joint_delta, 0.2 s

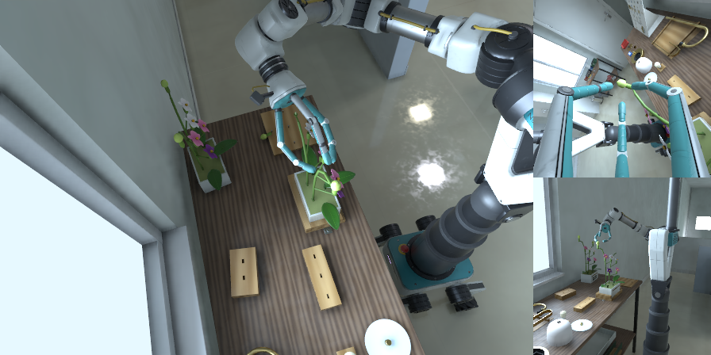R joints 75 58 -49 106 144 -80 128, 464 -81 445, -27 87 -42, 12 -40 -91, 42, tips 0 -27 200, 23 14 200, -24 14 200. Torso joints 403. Base. Camera 587 269 1079, 0 -48 -88, -98 19 -10

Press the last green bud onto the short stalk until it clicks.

R504502504491502489497499t500500500i500499500m500500500 B500500500
